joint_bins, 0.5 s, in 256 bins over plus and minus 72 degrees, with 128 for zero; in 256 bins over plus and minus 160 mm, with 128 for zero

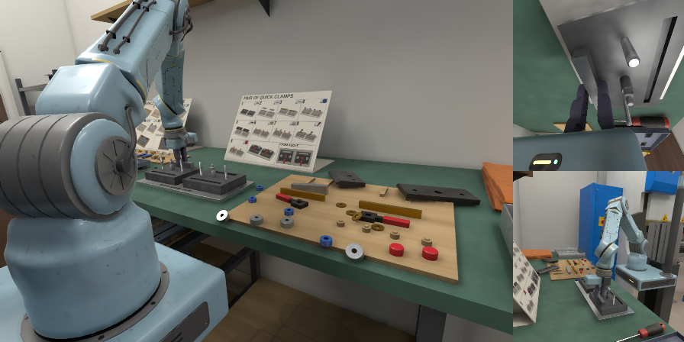R joints -26 49 23 88 -40 51 -43, 519 382 59, 8 4 -100, -100 0 -8, 15. Torso joints 538. Base. Camera -61 -343 267, 79 55 -28, 56 -83 -6

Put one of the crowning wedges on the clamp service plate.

129 133 129 120 129 140 119 29 128 128 128 128
